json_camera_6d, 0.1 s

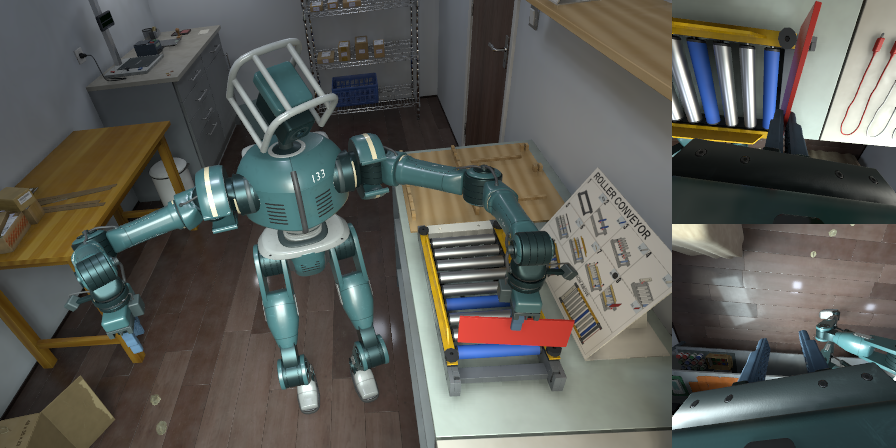R -444 256 1009, 12 79 61, -29 -56 78, 42. L 378 207 949, 10 78 62, -14 63 -77, 4. Base. Camera 972, -12 -79 -61
{"right": {"position": [-0.444, 0.256, 1.009], "rotation": [-0.951, 0.264, -0.162, -0.287, -0.558, 0.778], "gripper": 0.042}, "left": {"position": [0.378, 0.207, 0.949], "rotation": [0.985, 0.003, -0.171, -0.136, 0.625, -0.769], "gripper": 0.004}, "base": [0.000, 0.000, 0.000]}

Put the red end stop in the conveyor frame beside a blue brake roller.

{"right": {"position": [-0.444, 0.256, 1.009], "rotation": [-0.951, 0.265, -0.161, -0.287, -0.558, 0.778], "gripper": 0.042}, "left": {"position": [0.370, 0.252, 0.940], "rotation": [0.994, -0.071, -0.086, -0.024, 0.615, -0.788], "gripper": 0.000}, "base": [0.000, 0.000, 0.000]}
